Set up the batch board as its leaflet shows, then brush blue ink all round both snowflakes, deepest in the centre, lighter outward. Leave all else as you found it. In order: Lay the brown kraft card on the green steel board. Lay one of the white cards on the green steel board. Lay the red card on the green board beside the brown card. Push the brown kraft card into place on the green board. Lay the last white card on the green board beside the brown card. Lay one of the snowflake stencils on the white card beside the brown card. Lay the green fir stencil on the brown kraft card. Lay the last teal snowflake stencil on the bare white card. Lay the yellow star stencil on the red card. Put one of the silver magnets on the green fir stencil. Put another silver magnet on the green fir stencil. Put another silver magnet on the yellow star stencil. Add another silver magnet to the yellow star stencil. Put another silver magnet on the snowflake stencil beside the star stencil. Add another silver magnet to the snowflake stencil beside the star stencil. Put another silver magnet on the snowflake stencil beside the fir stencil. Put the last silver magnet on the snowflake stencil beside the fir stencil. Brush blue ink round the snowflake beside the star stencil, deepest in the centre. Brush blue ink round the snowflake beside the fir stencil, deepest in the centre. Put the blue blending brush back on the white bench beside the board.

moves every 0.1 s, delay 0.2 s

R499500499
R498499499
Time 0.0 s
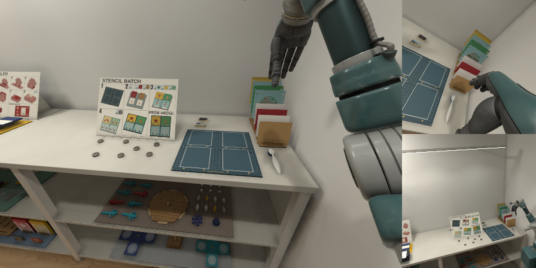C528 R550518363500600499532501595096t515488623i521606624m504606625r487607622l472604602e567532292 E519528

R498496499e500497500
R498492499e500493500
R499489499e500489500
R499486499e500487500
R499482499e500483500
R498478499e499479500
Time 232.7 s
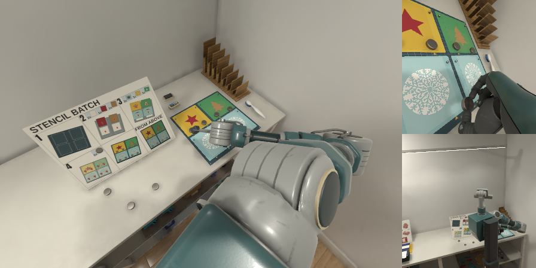C557 R534657343520598493530500595013t517527606i518565608m507545564r490542557l478541552e594594297 E451557

hold
hold
hold
R499505500
R499511500
R499513500
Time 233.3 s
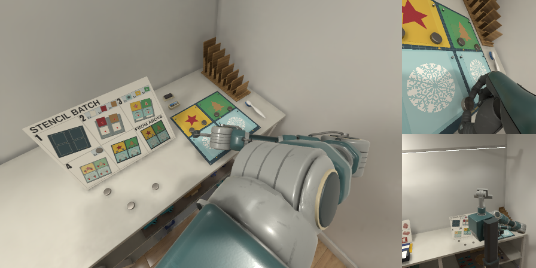C557 R534662343520598493530500595013t517527606i518565608m507545564r490542557l478541552e594595296 E451557

R499510500
hold
hold
hold
Rt499501500i500497499
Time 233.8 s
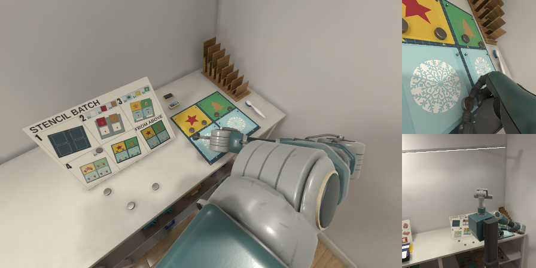C557 R534666343520598493530500595013t517527606i518565608m507545564r490542557l478541552e592598295 E451557

R499500499t500499500i500499500
Ri500501500
Rt500498500i500502500
Rt500498500i500502500
Rt500497500i500503499
Rt499493500i499508499m500499504r500499502l500499502
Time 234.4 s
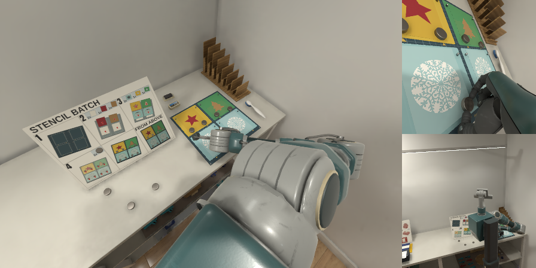C557 R533666343520598493530500595016t517525607i518567608m507545564r490542557l478541552e592598295 E451557

Ri499508499m500499507r500497504l500499504
Ri499506500m500499507r500498506l500499503
Rt500499500i499501500m499500505
R500493499m499500503r500501503l501500502
R500481499i500499500m500500502r500500502
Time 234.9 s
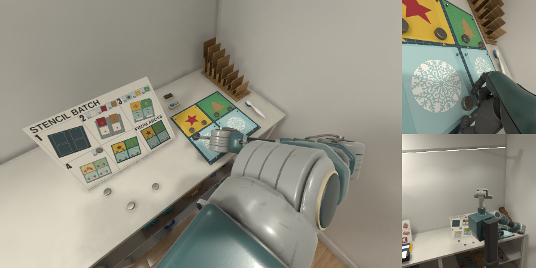C557 R533666343520598493530500595027t516518607i516576608m507544571r490540562l478540556e592598295 E451557

R492474496500497500500r500500502e504489508
R479478490500492501500m500500501l500500502e499493512
R463486484499485501500r500500501
R450494478498480502500
R442498474498477502500
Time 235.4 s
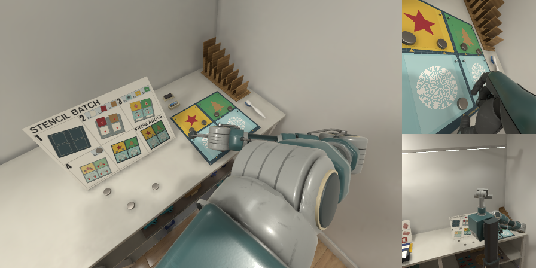C557 R528658341519598495524501597027t516518607i516575608m506544574r490540565l479539558e593595298 E451557

R438500472498475503500
R437500472498475503500
R438500472498475503500
R438501472498475504500e466524507
R437501472498474504500e464522507
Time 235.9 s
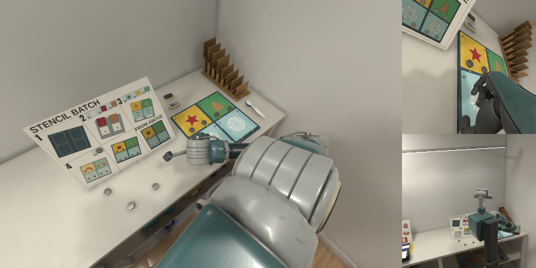C557 R502657330517598499487503599027t516518607i516575608m506544574r490540566l478540559e581606304 E451557

R437501472497474503500e461521506
R437500471497474503500e459520504
R438500472497475503500e459517504
R438500472498475504500e458515504
R438500472498475504500e456512504
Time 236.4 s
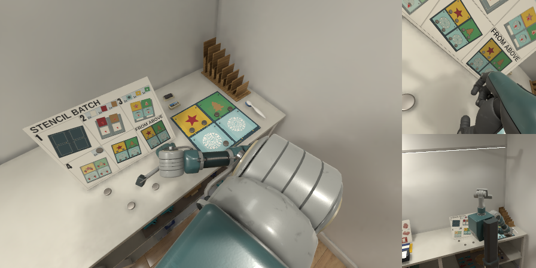C557 R468657316512599502441505581027t516518607i516575608m506544574r490540566l478540559e561618307 E451557

R438501472498474504500e455509504
R437500472497474504500e453506504
R437500472497475504500e452503504
R439500473497476503500
R443500474498477503500
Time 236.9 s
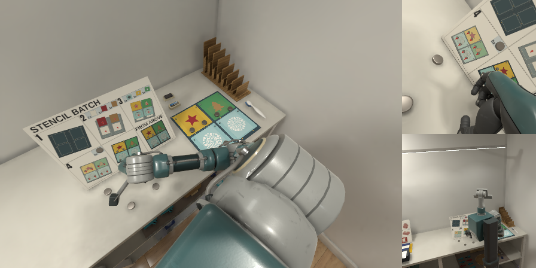C557 R436657303505600502412503548027t516518607i516575608m506544574r490540566l478540559e538624309 E451557

R451500477498480503500
R462500482498484503500
R476500489498490502500
R490500494
hold
